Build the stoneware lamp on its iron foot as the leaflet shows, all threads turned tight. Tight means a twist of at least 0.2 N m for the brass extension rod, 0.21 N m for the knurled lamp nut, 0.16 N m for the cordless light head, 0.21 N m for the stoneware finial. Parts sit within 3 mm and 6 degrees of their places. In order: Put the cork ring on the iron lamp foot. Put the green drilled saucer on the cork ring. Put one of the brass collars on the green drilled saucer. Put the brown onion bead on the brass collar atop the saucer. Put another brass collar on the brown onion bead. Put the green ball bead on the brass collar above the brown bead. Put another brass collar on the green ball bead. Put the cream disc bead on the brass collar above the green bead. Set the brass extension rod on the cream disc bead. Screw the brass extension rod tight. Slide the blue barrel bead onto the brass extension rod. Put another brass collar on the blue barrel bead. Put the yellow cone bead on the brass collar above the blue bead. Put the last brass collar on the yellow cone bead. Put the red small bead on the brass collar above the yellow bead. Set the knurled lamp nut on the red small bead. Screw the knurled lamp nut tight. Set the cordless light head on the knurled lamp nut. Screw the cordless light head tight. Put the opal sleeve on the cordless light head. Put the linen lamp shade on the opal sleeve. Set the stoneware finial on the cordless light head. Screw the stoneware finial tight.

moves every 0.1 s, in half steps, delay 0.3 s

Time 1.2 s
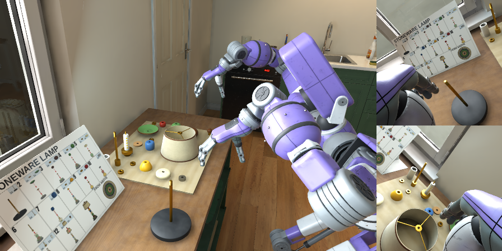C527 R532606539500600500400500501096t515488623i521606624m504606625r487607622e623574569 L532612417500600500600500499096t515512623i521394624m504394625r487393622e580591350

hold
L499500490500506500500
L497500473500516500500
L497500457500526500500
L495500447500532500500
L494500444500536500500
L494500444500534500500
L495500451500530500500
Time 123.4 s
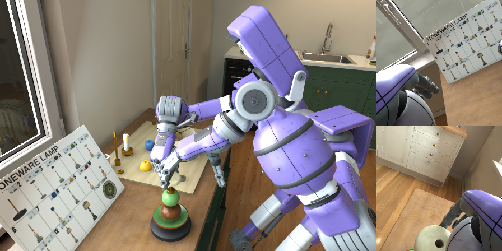C527 R493633420519598491459500409040t515509624i515584625m506545564r490542556e500622512 L509593366500600500600500491096t515512623i521394624m504394625r487393622e578597335

hold
hold
R500500500
hold
Rt500511499i501489499m500500499r500501500
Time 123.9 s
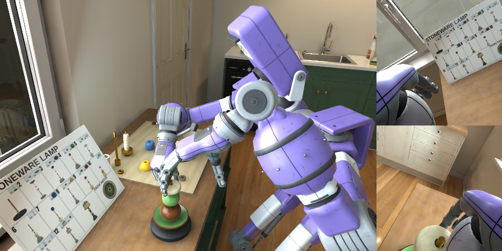C527 R493640420519598491459500409040t515509624i515584625m506545564r490542556e501626514 L509593366500600500600500491096t515512623i521394624m504394625r487393622e578597335

Rt500504500i500496500m500500499r500501500
Rt500499500i500501500m500500501r500499500
Rt500499500i500501500m500500501r500499500
Rt500498500i500502500
Rt500498500i500502500
Rt500495500i500506500m500500501r500500502
Rt500496500i500505500m500499505r500499505
Rm500500506r500499505
Rm500500506r500499506
Rm500500505r500499505
Rm500499504
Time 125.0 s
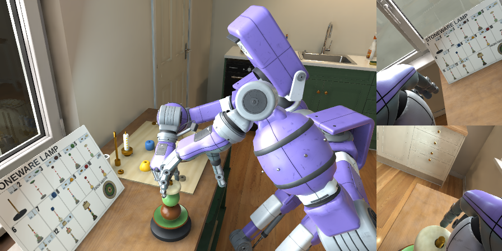C527 R493640420519598491459500409050t515503624i514591625m506544567r490541560e501626514 L509593366500600500600500491096t515512623i521394624m504394625r487393622e578597335

R497496501r500500502
R488474505
R474450513
R455444528500506500500
R441452545500512500500
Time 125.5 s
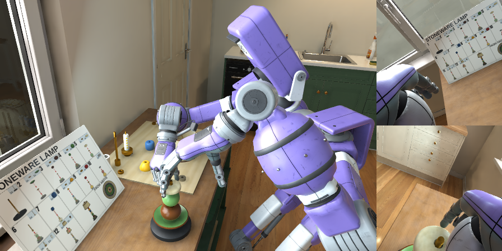C527 R493639420519598491459500409050t515502624i514591625m506543574r490540566e501626514 L509593366500600500600500491096t515512623i521394624m504394625r487393622e578597335

R443472557498522499500
R449490568498530499500
R453500572498536499500
R456502571498536499500
R454502570498536499500
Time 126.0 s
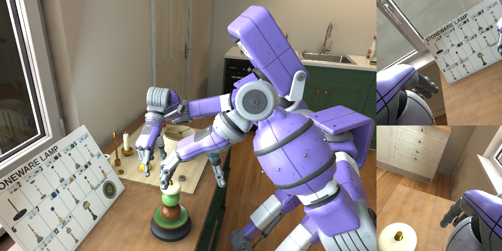C527 R480628431518598488447499415050t515502624i514591625m506543574r490540566e500619518 L509593366500600500600500491096t515512623i521394624m504394625r487393622e578597335

R453502572498536499500
R456502571498536499500
R456502571498536499500e525488550
R454502570497536501500
R455502569497536501500
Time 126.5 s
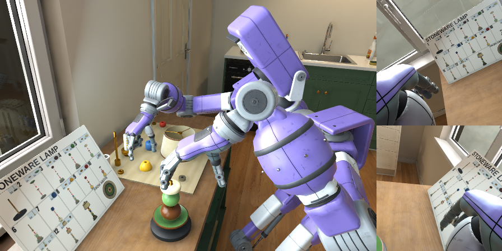C527 R467628451514597480422499437050t515502624i514591625m506543574r490540566e505618534 L509593366500600500600500491096t515512623i521394624m504394625r487393622e578597335

R457502570498536499500
R457500570498536499500
R456502571498536499500
R455502569498534499500
R454500570498536499500
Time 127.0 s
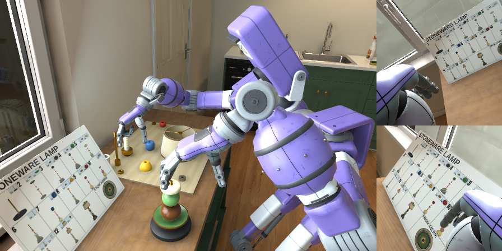C527 R454629470507596474405498468050t515502624i514591625m506543574r490540566e512616546 L509593366500600500600500491096t515512623i521394624m504394625r487393622e578597335

R457502570498536499500
R458502568498536499500
R455502569498536499500
R454500570498536499500e502488505
R458500568498536499500
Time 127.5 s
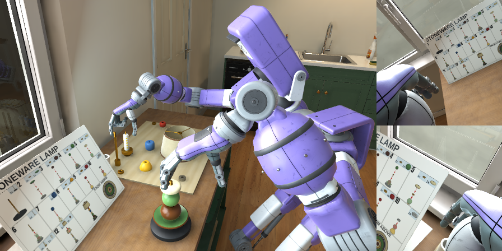C527 R441629489499596471400499501050t515502624i514591625m506543574r490540566e516614551 L509593366500600500600500491096t515512623i521394624m504394625r487393622e578597335

R466502557499530502500
R473502540499522502500
R486500522500512500500
R497500505
hold
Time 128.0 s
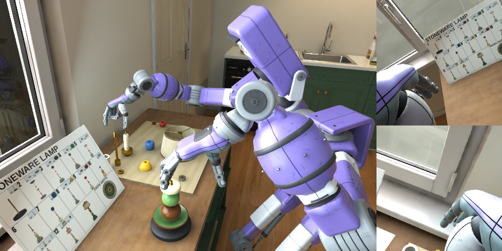C527 R430629506490595471405500531050t515502624i514591625m506543574r490540566e516612552 L509593366500600500600500491096t515512623i521394624m504394625r487393622e579597335

hold
Ri501500500
Rt500498500i502502500m500500504
Rt500494500i504507500m499502521
Rt500489499i506509500m498523542
Rt500488499i506508500m500555544
Ri505507499m501553527
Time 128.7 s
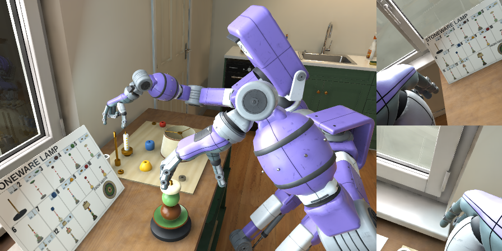C527 R429629508490595471406500534051t515502624i515592625m506543575r490540566e516612552 L509593366500600500600500491096t515512623i521394624m504394625r487393622e579597335

Ri503505499m502538507
Rm501517500
hold
hold
hold
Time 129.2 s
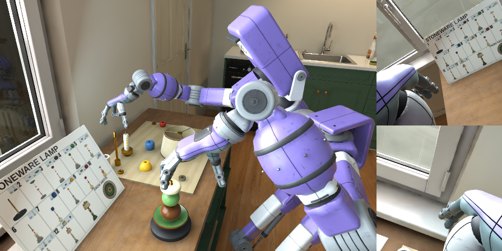C527 R429629508490595471406500534096t515488623i523605625m506599626r490540566e516612552 L509593366500600500600500491096t515512623i521394624m504394625r487393622e579597335

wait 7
R500508500t500505502i500498501m500499500
R500516500t500511502i500493501m500493500
R500522500t500515501i500488501m500488500
R500522500t500511500i500489500m500488500
R500524500i500490500m500488500
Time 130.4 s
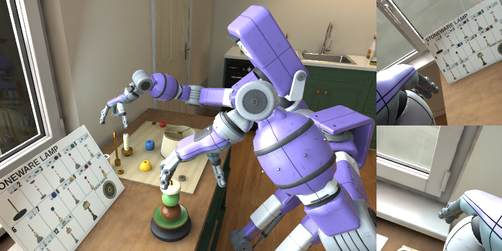C527 R429630508490595471406500534096t515489623i524604625m506606625r490540566e516612552 L509593366500600500600500491096t515512623i521394624m504394625r487393622e579597335

R500526500i500490500m500488500
R500530500t500502498i500490500m500488500
R500530500t500508500i500490500m500488500
R500530500t500511500i500489500m500489500
R500528500t500511500i500495500m500495500
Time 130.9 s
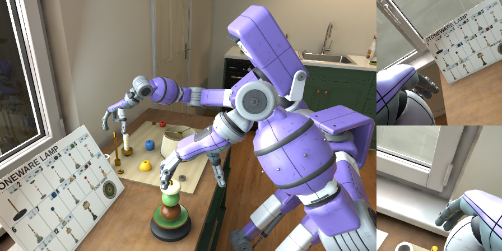C527 R429636508490595471406500534068t515504625i524587626m506588625r490540566e518614553 L509593366500600500600500491096t515512623i521394624m504394625r487393622e579597335

R500528500t500510500i500496500m500496500
R500530500t500501499i500496499m500497499
R500532500t501505499i500494499m500494499r500500498
R500530500t500503500i500499500m500499500r500499500
R500530500t500504500i500499500m500499500r500499500
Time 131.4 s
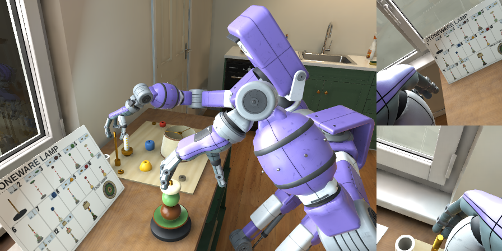C527 R429644508490595471406500534042t515517625i524574626m506574625r490540566e519617553 L509593366500600500600500491096t515512623i521394624m504394625r487393622e579597335

R500530500t500501500i500503500m500503500r500500501
R500528500i500502500m500502500
R501528498
R501528498e503502502
R500530500
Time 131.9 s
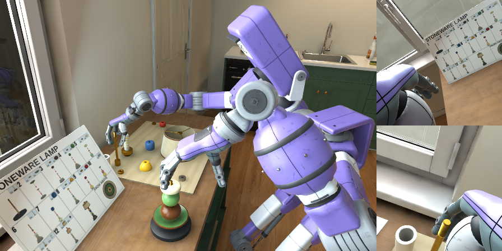C527 R429653508490595471406500534034t515522624i524570625m506571625r490540566e520619554 L509593366500600500600500491096t515512623i521394624m504394625r487393622e579597335

R499528502
R500530500
R500528500
R500530500
R500530500
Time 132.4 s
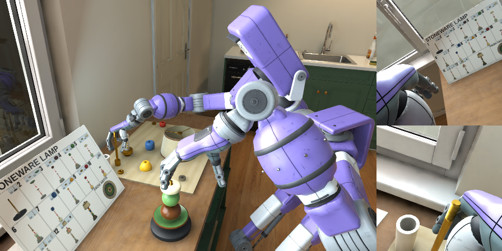C527 R429661508490595471406500534036t515522624i524572625m506572625r490540566e521621554 L509593366500600500600500491096t515512623i521394624m504394625r487393622e579597335

R500530500
R500530500
R500528500
R500528500
R500526500
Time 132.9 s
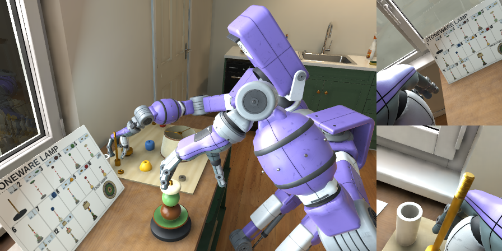C527 R429669508490595471406500534036t515522624i524572625m506572625r490540566e522624553 L509593366500600500600500491096t515512623i521394624m504394625r487393622e579597335

R500516500
hold
hold
Rt500502500i500497500m500498500
Rt500504500i500495500m500496500
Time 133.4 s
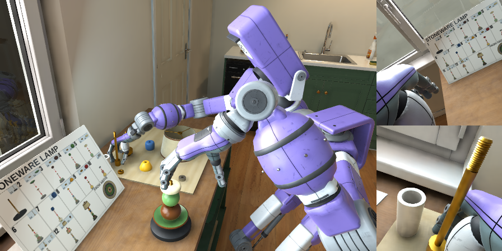C527 R429676508490595471406500534036t515522624i524572625m506572625r490540566e522627552 L509593366500600500600500491096t515512623i521394624m504394625r487393622e579597335

Ri500495500m500496500
Rt500503500i500495500m500496500
Rt500503500i500495500m500496500
Ri500495500m500496500
Rt500503500i500495500m500496500
Rt500503500i500500499m500496500
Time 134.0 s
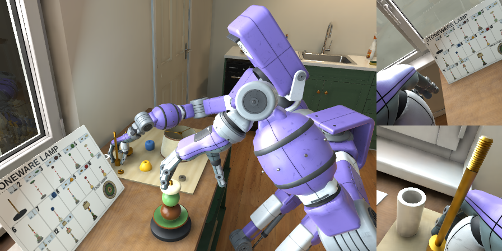C527 R429676508490595471406500534027t515525624i524567625m506568625r490540566e523627552 L509593366500600500600500491096t515512623i521394624m504394625r487393622e579597335

Rt500499500i500498499m500501500
Rt500507499i499495499m500498499r500500499
Rt501514496i499491498m500494497r500500497
Rt501517495i498490497m500492497
Rr500500497
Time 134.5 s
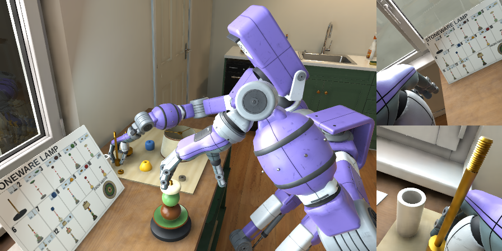C527 R429676508490595471406500534022t515527624i524564625m506564625r490540566e522627552 L509593366500600500600500491096t515512623i521394624m504394625r487393622e579597335

Rt502516495i498490497m499492497r500500497
hold
Rr500500497
Rt502513497i499491498m500494498
R500494500t502512497i499492498r500501497
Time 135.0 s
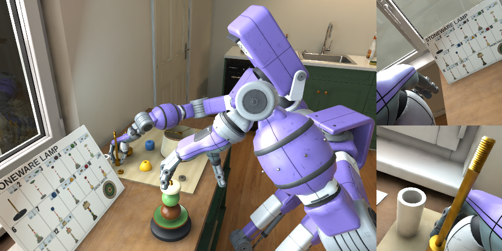C527 R429676508490595471406500534018t515529624i524562625m506563625r490540562e522627552 L509593366500600500600500491096t515512623i521394624m504394625r487393622e579597335

R500466500
R502434497500496500500r500501498
R511414485500488500500t502514496i498491497r500501499
R519416470500478500500t502516496i498490497m500494498r500501499
R525440459500468500500t503518494i498489496m500493497r500501499
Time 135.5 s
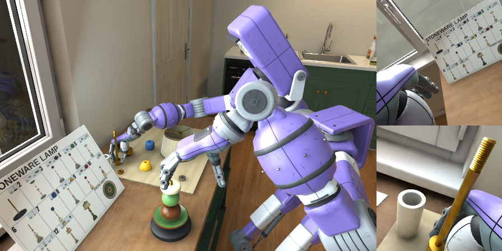C527 R429673507490595471406500534018t515529624i524561626m506562625r490541557e522626552 L509593366500600500600500491096t515512623i521394624m504394625r487393622e579597335

R528468454500464500500t503519494m500492497e498482508
R529478452500462500500
R531480449500462500500i497489496
R531482449498462499500
R530482450498462499500
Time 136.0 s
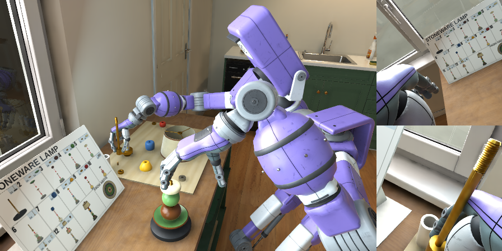C527 R434655499496595470401500512018t515529624i525561626m506562625r490543556e522619555 L509593366500600500600500491096t515512623i521394624m504394625r487393622e578597335

R530482450498462499500
R531482449500462500500
R530482450500462500500
R531482449501462498500
R531482449501462498500
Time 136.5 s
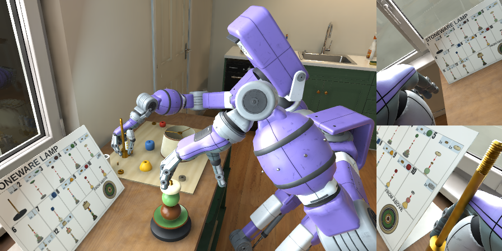C527 R443651485507595470403500476018t515529624i524561626m506562625r490543556e520619554 L509593366500600500600500491096t515512623i521394624m504394625r487393622e578597335

R531482449498462499500
R530482450498462499500
R530482450500464500500
R531482449500464500500
R532482447498462499500
